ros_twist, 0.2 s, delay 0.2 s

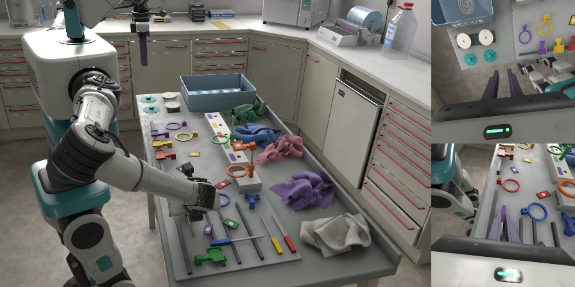R 228 -359 27, 22 67 -71, 95 -31 0, 11. L 399 329 255, 0 0 -100, -31 -95 0, 24. Base. Camera -183 -1126 738, 48 73 -49, 85 -53 3

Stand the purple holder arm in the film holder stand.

right_twist: {linear: {x: 0.004, y: 0.030, z: 0.111}, angular: {x: -0.13, y: 0.04, z: 0.13}}
right_gripper: {position: 0.000}
left_twist: {linear: {x: 0.000, y: 0.000, z: 0.000}, angular: {x: 0.00, y: 0.00, z: 0.00}}
left_gripper: {position: 0.024}
cmd_vel: {linear: {x: 0.000, y: 0.000}, angular: {z: 0.00}}
